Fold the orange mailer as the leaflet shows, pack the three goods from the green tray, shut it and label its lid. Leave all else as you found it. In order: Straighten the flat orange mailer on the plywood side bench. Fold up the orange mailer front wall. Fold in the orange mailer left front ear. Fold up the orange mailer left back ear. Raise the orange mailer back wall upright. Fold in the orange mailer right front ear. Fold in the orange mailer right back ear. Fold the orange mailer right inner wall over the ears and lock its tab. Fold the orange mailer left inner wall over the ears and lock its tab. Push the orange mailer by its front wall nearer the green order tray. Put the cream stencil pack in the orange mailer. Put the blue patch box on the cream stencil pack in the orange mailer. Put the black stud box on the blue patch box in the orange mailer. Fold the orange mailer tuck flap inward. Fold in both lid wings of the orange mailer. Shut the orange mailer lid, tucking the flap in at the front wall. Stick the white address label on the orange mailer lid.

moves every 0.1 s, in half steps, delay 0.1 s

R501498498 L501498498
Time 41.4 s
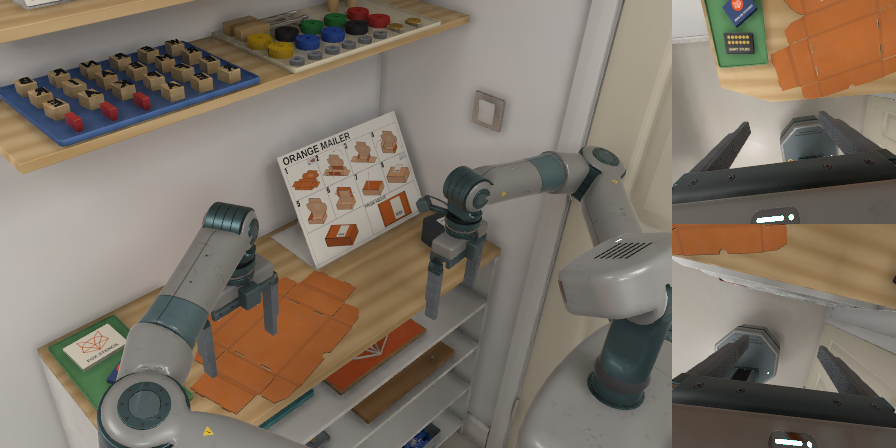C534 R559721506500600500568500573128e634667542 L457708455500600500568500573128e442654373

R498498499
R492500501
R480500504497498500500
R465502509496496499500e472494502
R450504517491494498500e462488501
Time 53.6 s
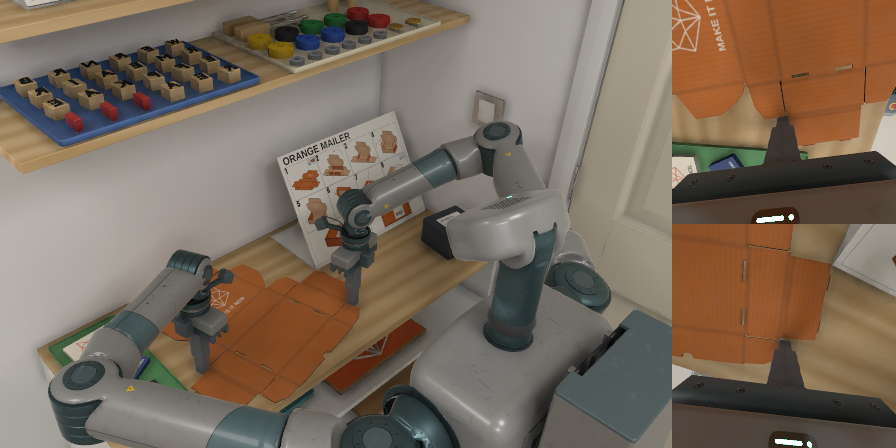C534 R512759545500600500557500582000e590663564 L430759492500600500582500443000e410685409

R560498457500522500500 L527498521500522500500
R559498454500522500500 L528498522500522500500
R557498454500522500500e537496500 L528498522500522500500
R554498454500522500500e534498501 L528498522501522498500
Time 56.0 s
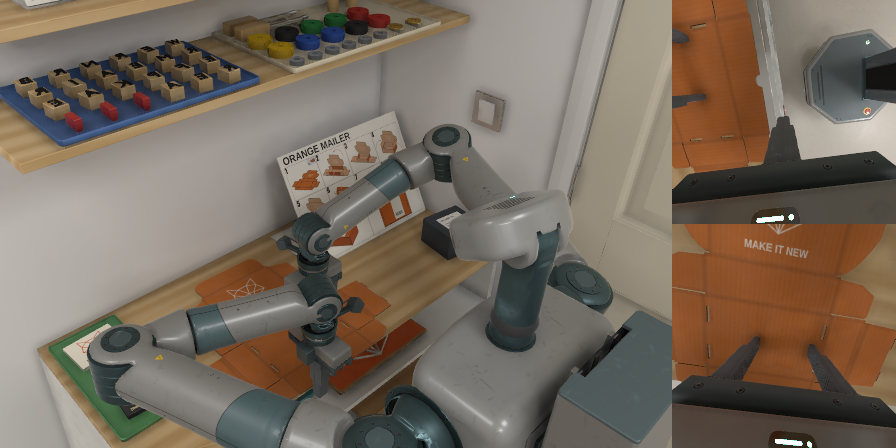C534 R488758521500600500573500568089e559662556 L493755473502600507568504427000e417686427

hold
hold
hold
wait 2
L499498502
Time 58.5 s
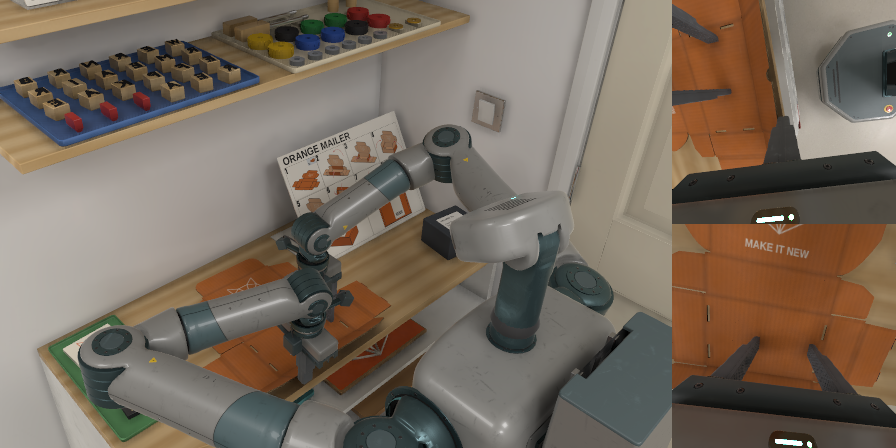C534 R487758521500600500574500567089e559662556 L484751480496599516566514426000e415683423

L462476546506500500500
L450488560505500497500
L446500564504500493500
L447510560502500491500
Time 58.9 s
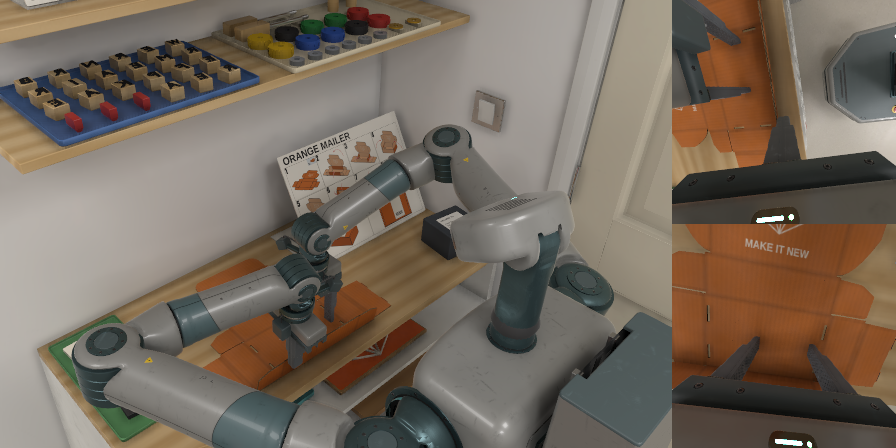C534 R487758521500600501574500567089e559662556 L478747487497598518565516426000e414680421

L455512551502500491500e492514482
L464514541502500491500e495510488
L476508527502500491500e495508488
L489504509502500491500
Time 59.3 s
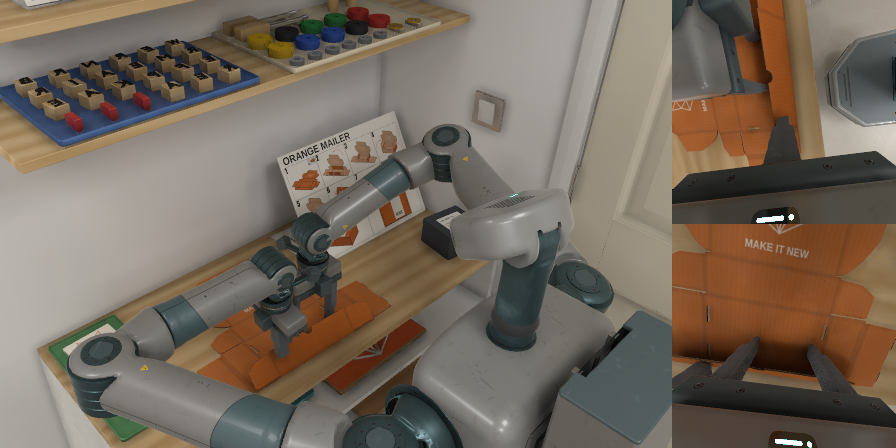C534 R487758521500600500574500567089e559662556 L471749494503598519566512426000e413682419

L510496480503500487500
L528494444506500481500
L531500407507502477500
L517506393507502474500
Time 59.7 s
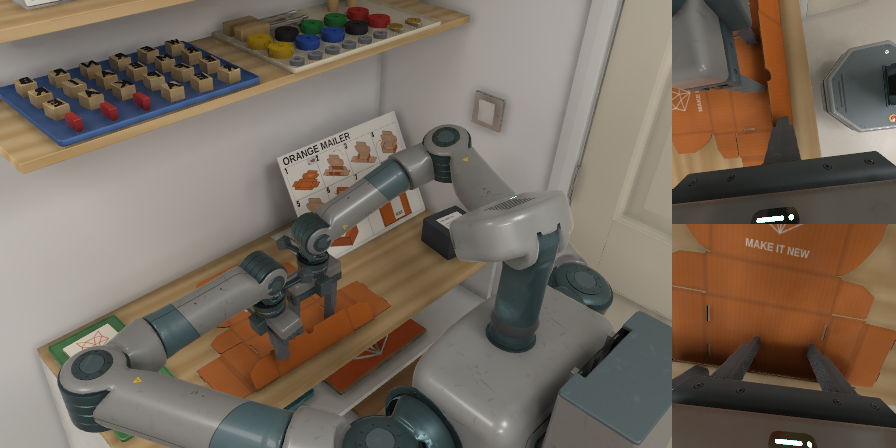C534 R487758521500600500574500567089e559662556 L473748490511597521567508426000e411684413

L489510400507502474500
L469508420506500476500
L470506449503500481500
hold
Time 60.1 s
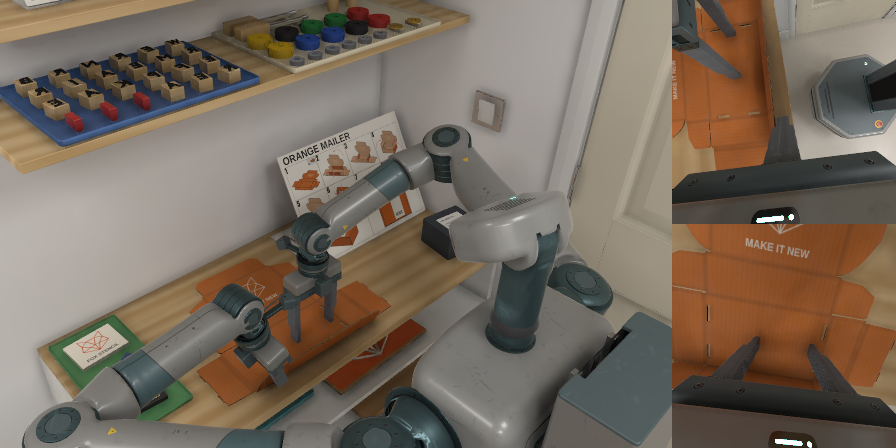C534 R487758521500600500574500567089e559662556 L472750475525594525567502426000e406690392

hold
hold
L500500500500500500500
hold
L487500512
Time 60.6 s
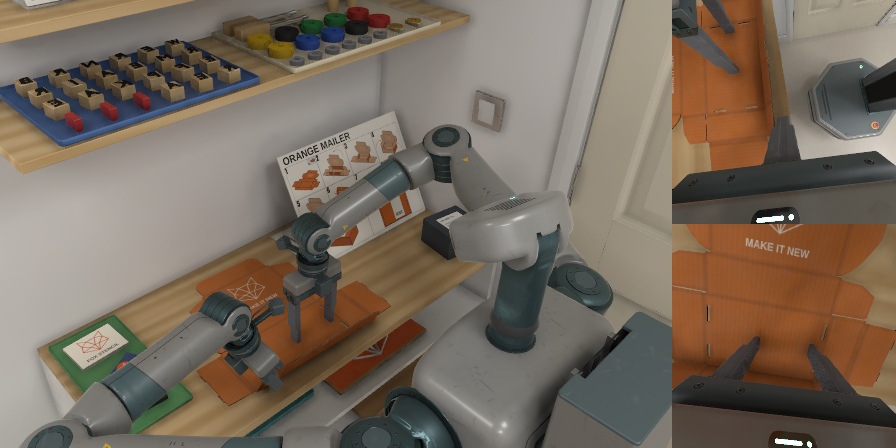C534 R487758521500600500574500567089e559662556 L470750473528593525567500426000e405691385

L461502538
L450502566e502494531
L456500584
L480498592
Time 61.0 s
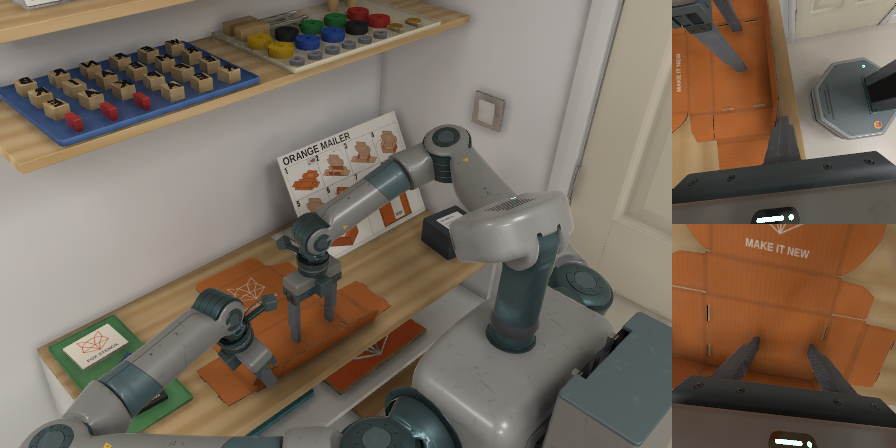C534 R487758521500600501574500567089e559662556 L466750477528593525567500426000e406691387

L510496591
L535494581
L554496566
L564498543
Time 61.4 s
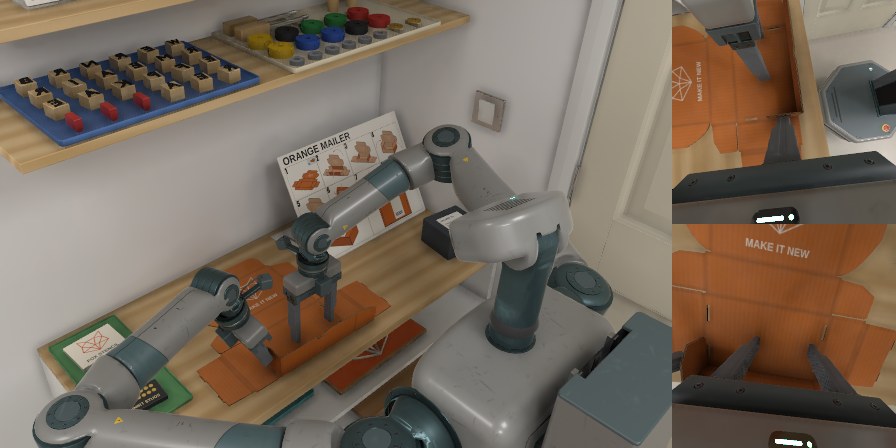C534 R487758521500600500574500567089e559662556 L464750490528593525567499425000e408690400

L566498518
L562500496
L553500480
L540500476
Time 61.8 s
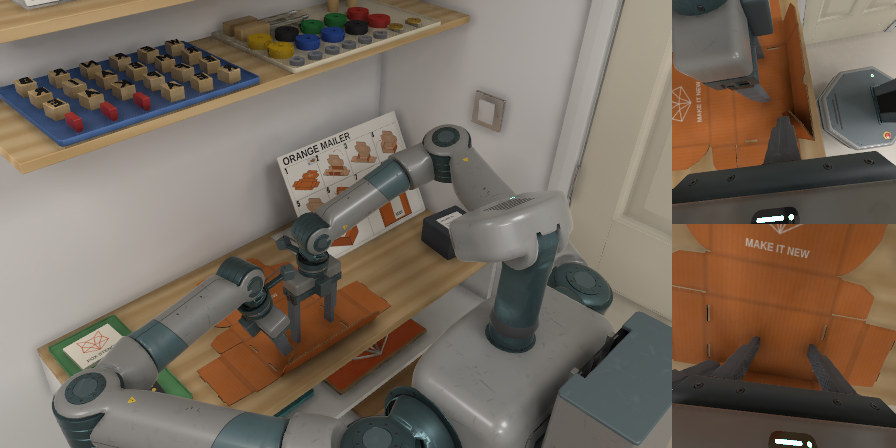C534 R487758521500600500574500567089e559662556 L475750497527593525567500426000e410691409

hold
L492496503497498500500
L452492527495490503500e502480510
L416492541492484506500
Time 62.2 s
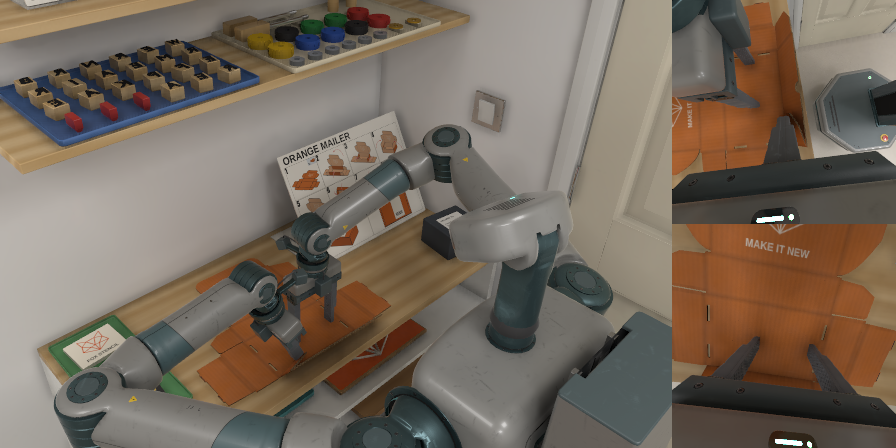C534 R487758521500600500574500567089e559662556 L479749494527593525567500426000e410691409

L394496542492482509500
L384502531489476509500
L385506522489468509500
L395508514486454507500
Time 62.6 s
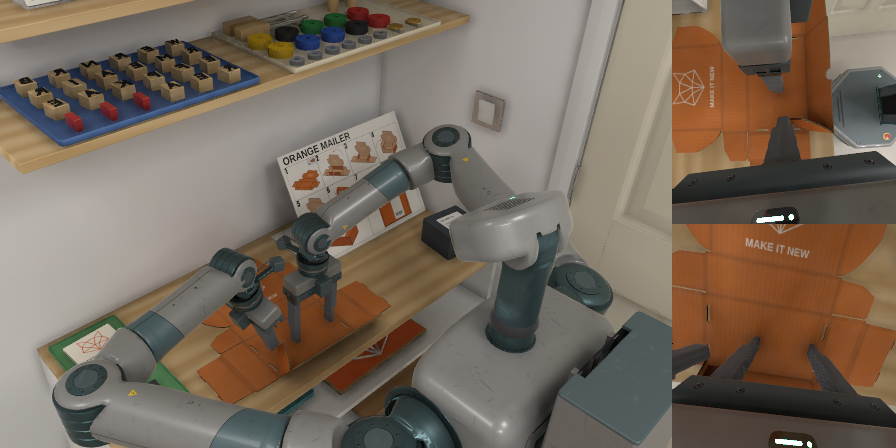C534 R487758521500600500574500567089e559662556 L464749500522595523574500433000e410687410

L406510510483436504500
L416510508482420503500e502486507
L422512506480412501500e504482514
L431512506480410501500
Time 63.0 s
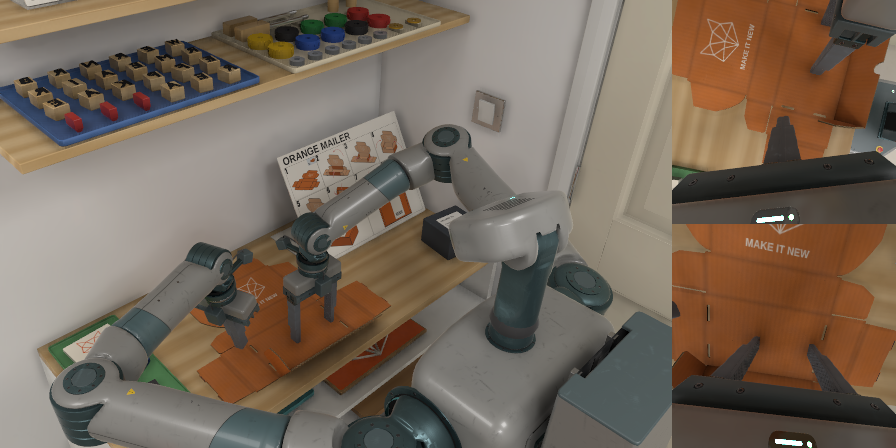C534 R487758521500600500574500567089e559662556 L448750502513597519592496460000e410686409

L435514504480410501500
L442514505480410501500
L448516502480410501500
L457518500480408501500
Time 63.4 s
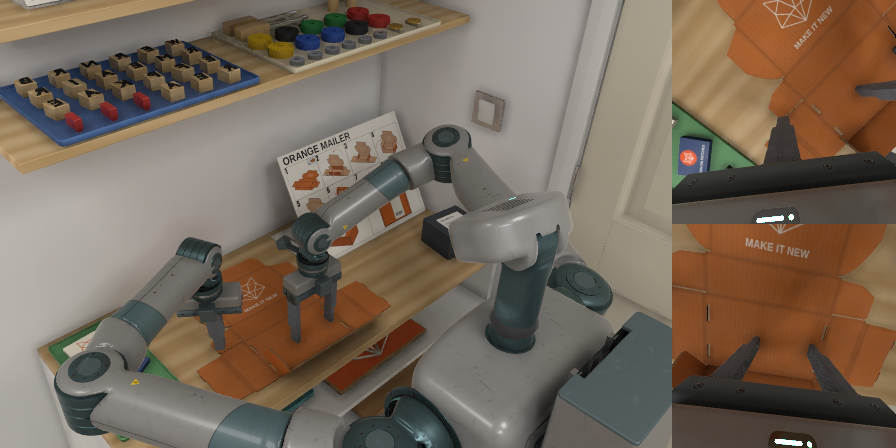C534 R487758521500600500574500567089e559662556 L438752503505599514600494504000e411684413

L467520498480408501500
L477516496483424501500e513500530
Le508496518
L496504499496478502500
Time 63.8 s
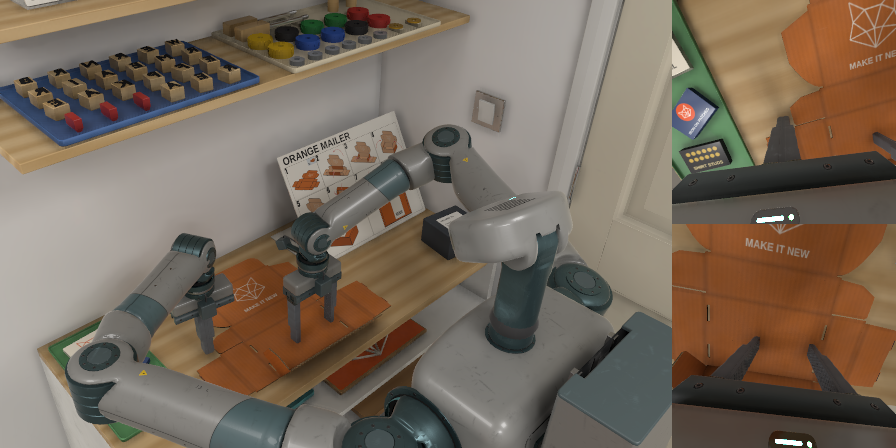C534 R487758521500600500574500567089e559662556 L431756502500600502581498558000e413684418

hold
L500500500500498500500
hold
L499502502
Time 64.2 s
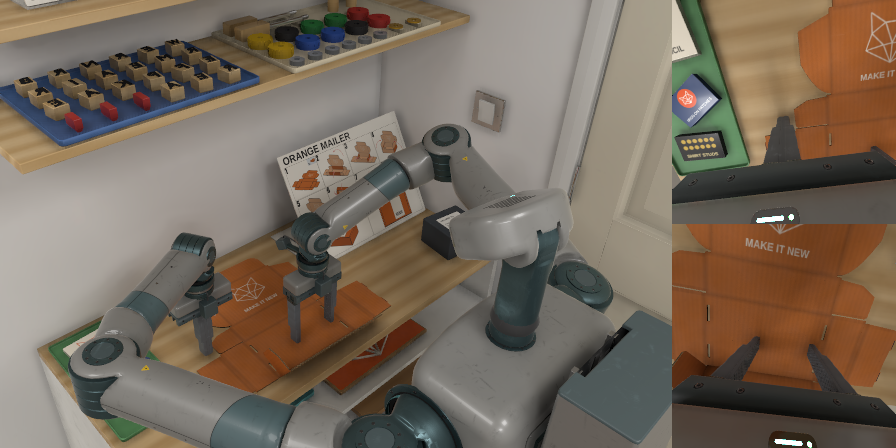C534 R487758521500600500574500567089e559662556 L430756502500600500575500566000e413683419

L502508504
L502516507
L505516507
L506512508
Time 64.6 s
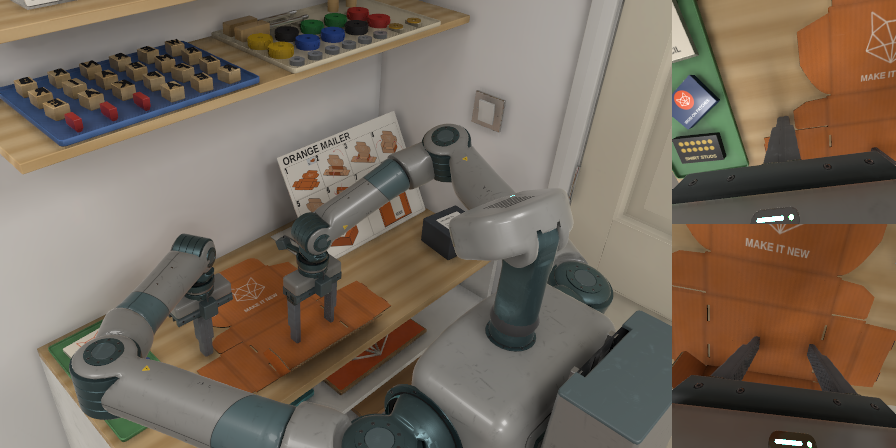C534 R487758521500600500574500567089e559662556 L430757503500600500576500565000e414684419

L511506509
L512502511
L512500511
L511498509
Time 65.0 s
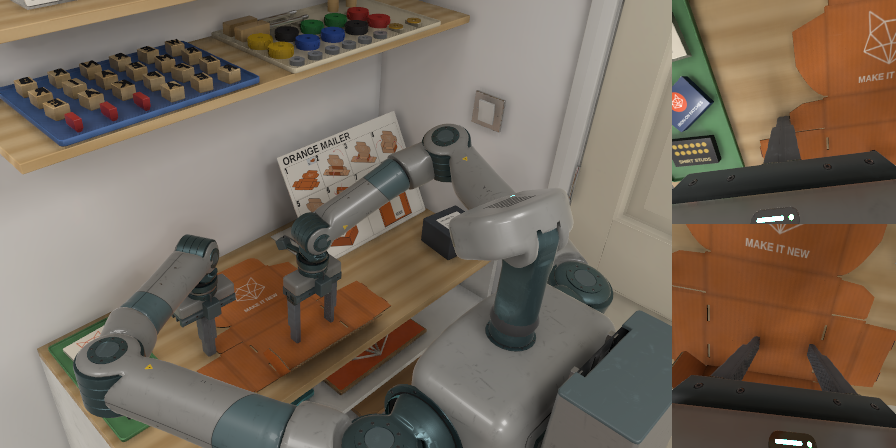C534 R487758521500600500574500567089e559662556 L432758504500600500576500565000e414685421

L508496507
L510490506
L510480506
L512472508
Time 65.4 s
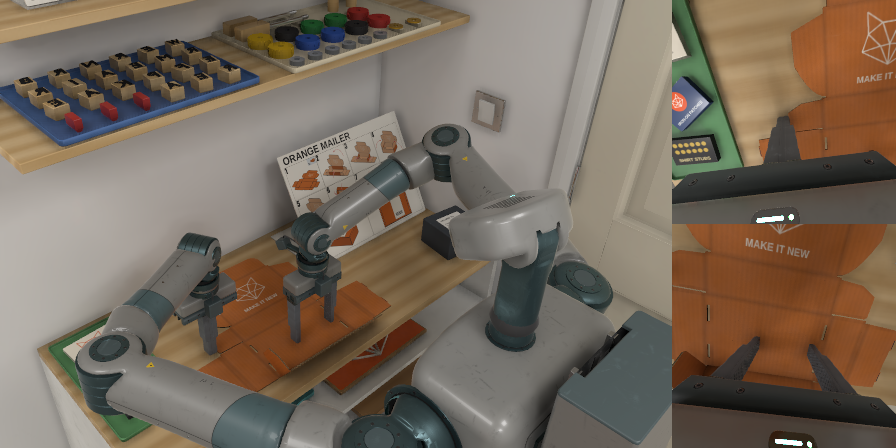C534 R487758521500600500574500567089e559662556 L432758504499600500575501566000e415685422

L515464510504500495500
L519458514507500492500
L527454521509500489500
L534454528511502488500
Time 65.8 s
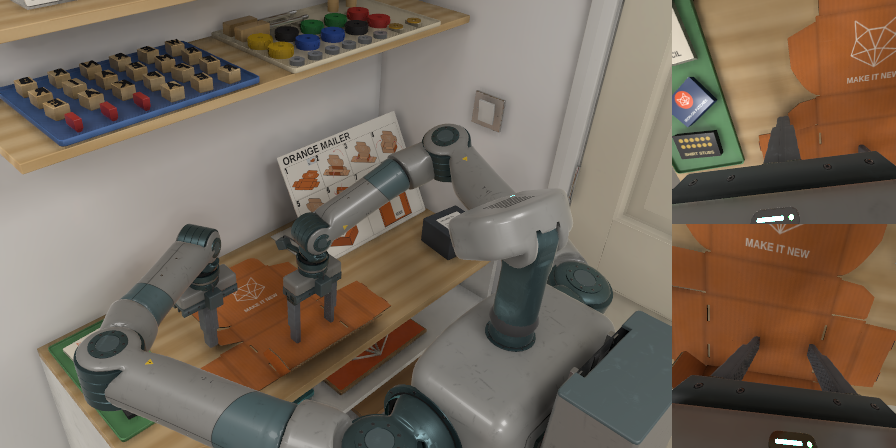C534 R487758521500600500574500567089e559662556 L433752505501600501575499566000e415682422

L540460533511502488500
L546468538511502488500
L551480542509500487500e511498523
L552490543508500488500
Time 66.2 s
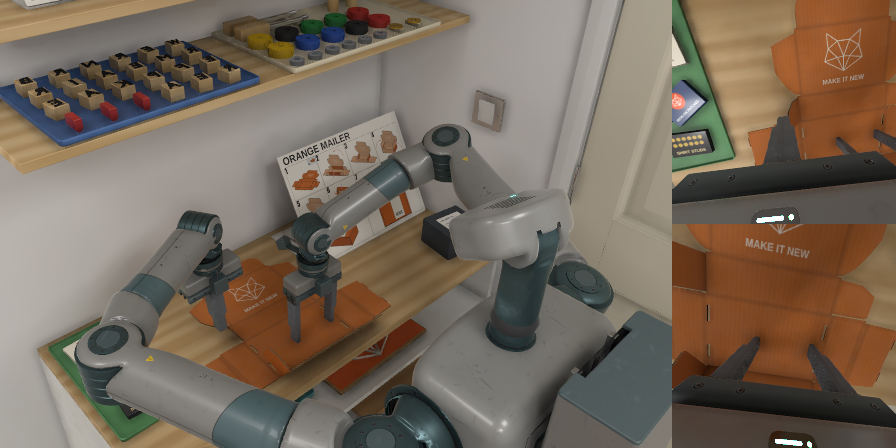C534 R487758521500600501574500567089e559662556 L439745510507600507575491565000e415680423

L552504543509500489500
L551516542509500489500
L548528539509500489500
L543538535509500489500
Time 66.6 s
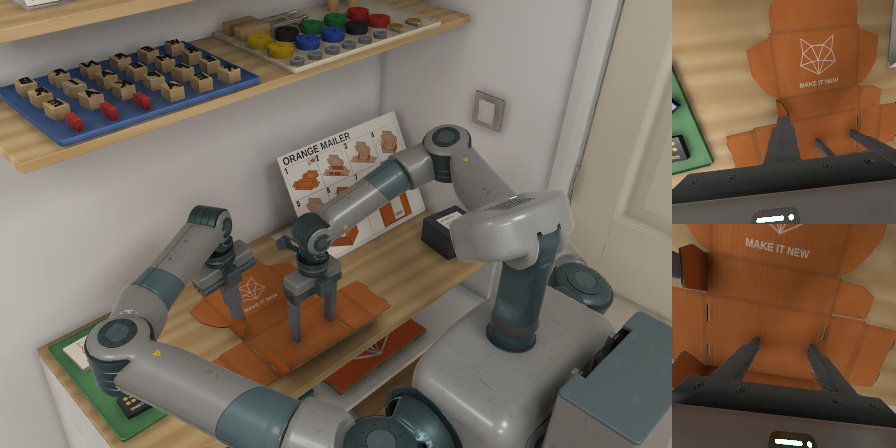C534 R487758521500600500574500567089e559662556 L447744518513598512574483564000e417681427

L536548529508500491500
L526550522508500491500
L517538515
L508512507504502495517
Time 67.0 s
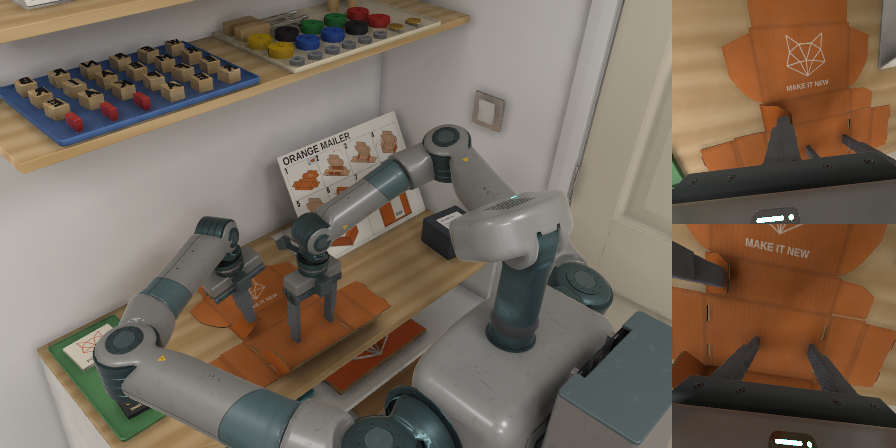C534 R487758521500600500574500567089e559662556 L453751522518597516573475563000e419687429

L498472496501506498500
L489438485503516500530
L483434480506542502500e489468482
L481450476510570504519e490480484
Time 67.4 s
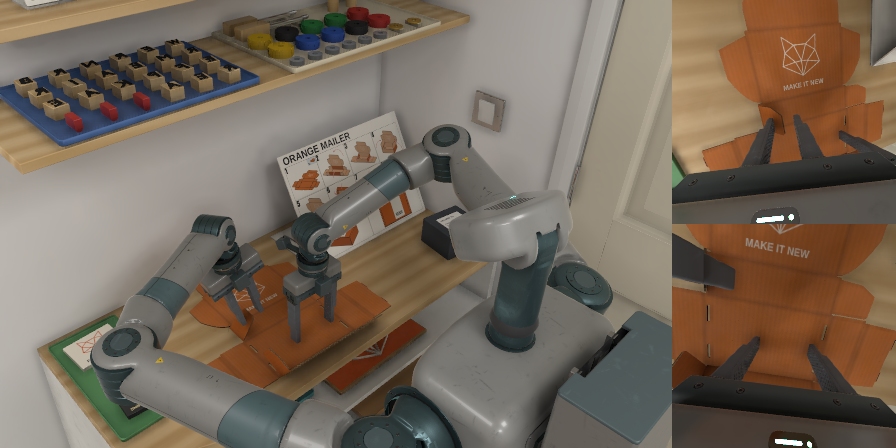C534 R487758521500600500574500567089e559662556 L452747522520596517576474559036e418687428

L481468476514590505500e492490485
L483480477516598506518e495500490
L486486477517602505500e498502499
L487490478517602505519
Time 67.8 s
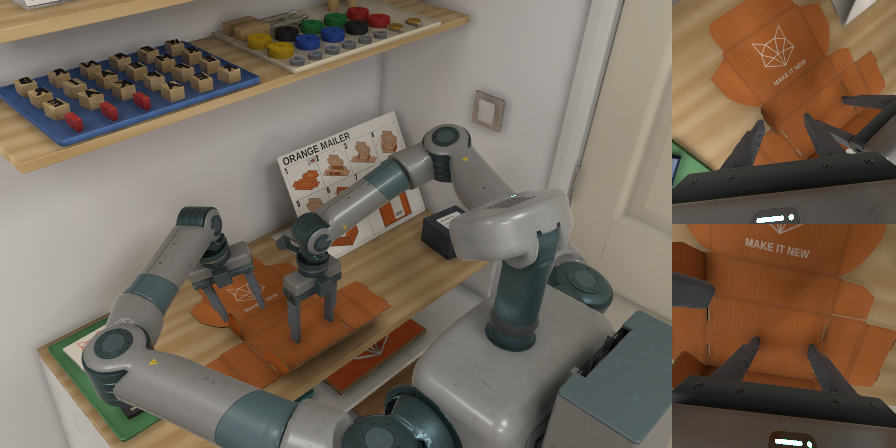C534 R487758521500600500574500567089e559662556 L449741518525596514595473514073e417684426

L490494478517602505500
L491498476516602506518
L493502475516602506500
L497506476516598506514
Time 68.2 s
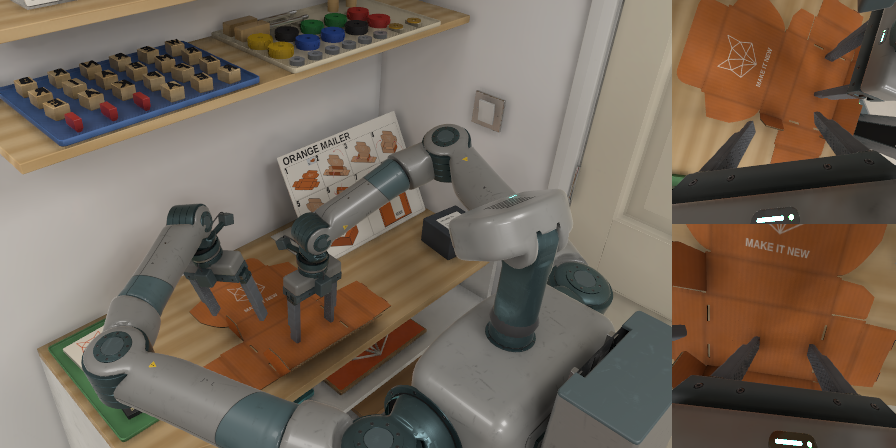C534 R487758521500600500574500567089e559662556 L448740514528596507587477456110e417686425

L500518482510570504500e503508503
L502526489506540502500
L504522495
hold
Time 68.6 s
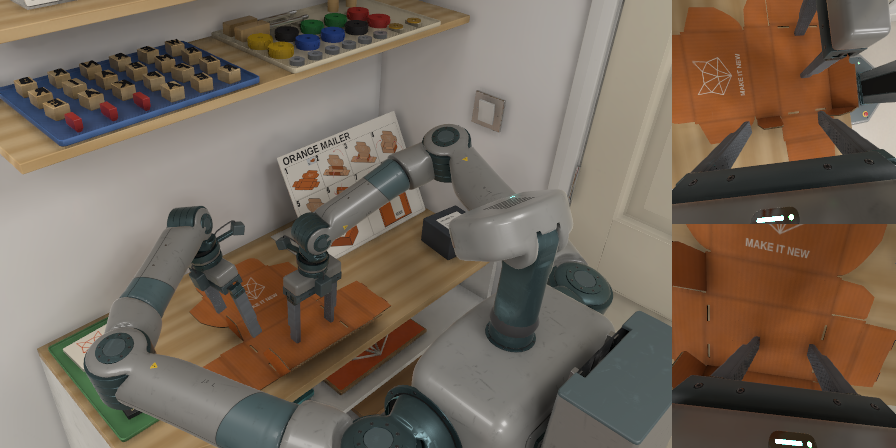C534 R487758521500600500574500567089e559662556 L448743511528596502565483426124e417687426

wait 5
L500502500
hold
hold
L512496486
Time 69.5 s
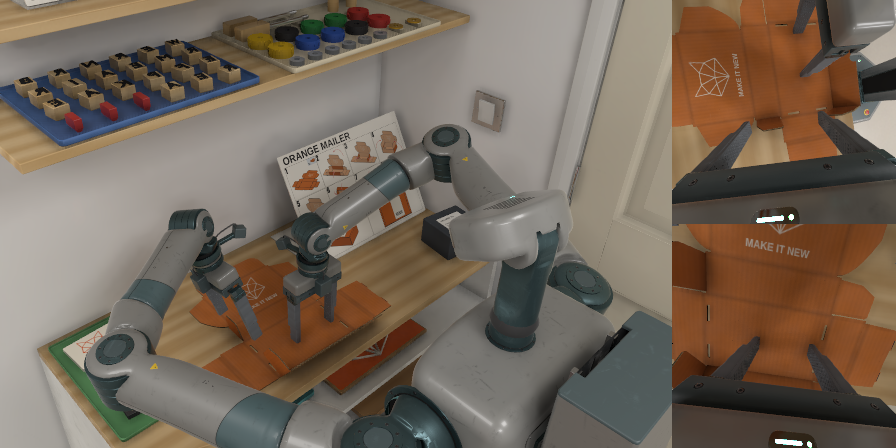C534 R487758521500600500574500567089e559662556 L448744511528596502564483425124e417688426

L525490471
L534486461503500503500
L535486457506500505500
L535490457511500509500
